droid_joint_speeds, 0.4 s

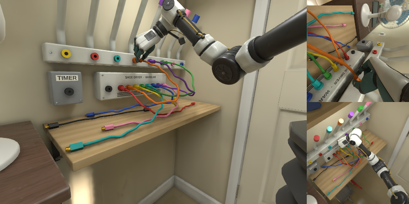R joints 53 47 89 58 -89 -87, 607 -508 1031, 62 -44 -65, 37 89 -26, 4, tips 16 33 124, 16 58 125, 6 45 63, -10 43 56, -22 41 51. Torso joints 255. Base. Camera 258 113 979, 40 -90 -20, -91 -41 3

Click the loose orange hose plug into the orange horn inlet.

[0.04, -0.04, -0.07, -0.04, -0.01, -0.04, 1.00, 0.000, 0.000, 0.000, 0.000, 0.000, 0.000, 0.000, 0.000, 0.000, 0.000, 0.000, 0.000, 0.000, 0.000, 0.000, 0.000, 0.000, 0.000, 0.000]
